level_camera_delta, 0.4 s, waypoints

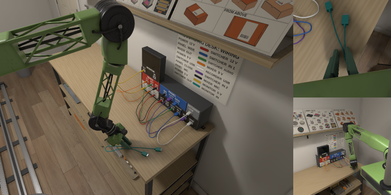R -83 851 589, 59 80 -12, -19 0 -98, 18. Base. Camera 1676, 1 65 76, 100 -1 0

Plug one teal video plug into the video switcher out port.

R501499500500500500512 B500500500
